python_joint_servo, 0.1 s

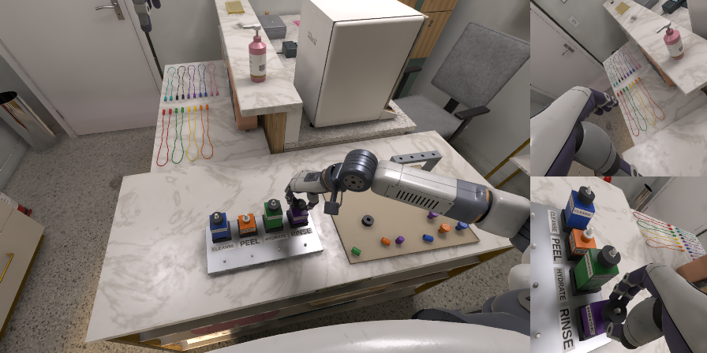R joints 37 60 -60 116 60 -48 2, 464 -190 111, 1 0 -100, 65 76 0, 25, tips 15 25 124, 24 66 125, 6 66 125, -10 42 56, -22 42 51. L joints 106 20 -65 78 66 -102 51, 619 81 560, 0 0 -100, -100 0 0, 96, tips 15 12 123, 21 -106 124, 4 -106 125, -13 -107 122, -28 -104 102. Torso joints 801. Base. Camera 124 -16 688, 62 -13 -77, -20 -98 0
right.servo_j([0.652, 1.054, -1.040, 2.030, 1.044, -0.836, 0.027])
right.gripper.move(0.025)
right.move_thumb(0.015, 0.025, 0.124)
right.move_index(0.024, 0.066, 0.125)
right.move_middle(0.006, 0.066, 0.125)
right.move_ring(-0.010, 0.042, 0.056)
right.move_little(-0.022, 0.042, 0.051)
left.servo_j([1.847, 0.357, -1.128, 1.362, 1.160, -1.782, 0.884])
left.gripper.move(0.096)
left.move_thumb(0.015, 0.012, 0.123)
left.move_index(0.021, -0.106, 0.124)
left.move_middle(0.004, -0.106, 0.125)
left.move_ring(-0.013, -0.107, 0.122)
left.move_little(-0.028, -0.104, 0.102)
torso.move(0.801)
base.move(0.000, 0.000, 0.000)

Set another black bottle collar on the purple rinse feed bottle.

right.servo_j([0.534, 1.017, -0.924, 2.093, 0.812, -0.938, 0.333])
right.gripper.move(0.010)
right.move_thumb(0.017, 0.048, 0.117)
right.move_index(0.022, 0.056, 0.122)
right.move_middle(0.006, 0.056, 0.121)
right.move_ring(-0.011, 0.043, 0.056)
left.servo_j([1.848, 0.357, -1.127, 1.362, 1.161, -1.783, 0.884])
